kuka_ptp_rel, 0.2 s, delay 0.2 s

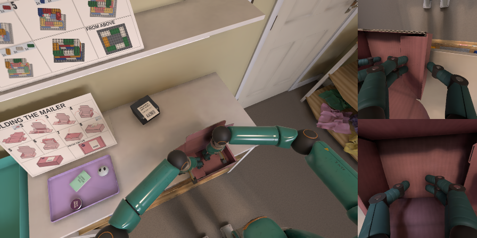R joints 75 33 -66 84 71 -87 -26, 485 -61 20, 0 0 -100, 0 100 0, 32, tips 0 -25 145, 12 24 146, -12 24 147. L joints 76 48 -71 98 86 -67 -26, 459 64 51, 0 -31 -95, 0 95 -31, 37, tips 0 28 144, 12 -27 146, -12 -27 146. Torso joints 474. Base. Camera 285 199 891, 45 -19 -87, -41 -91 -1

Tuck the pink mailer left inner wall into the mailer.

R: GRIP(32.3)
L: PTP_REL {A1 1.78, A2 -2.53, A3 -2.08, A4 -1.57, A5 -1.77, A6 -3.19, A7 2.17}
L: GRIP(28.9)
L: SET_thumb({thumb_x 0.0, thumb_y -1.6, thumb_z 0.1})
L: SET_index({index_x 0.0, index_y 1.4, index_z -0.1})
L: SET_middle({middle_x 0.0, middle_y 1.3, middle_z -0.1})
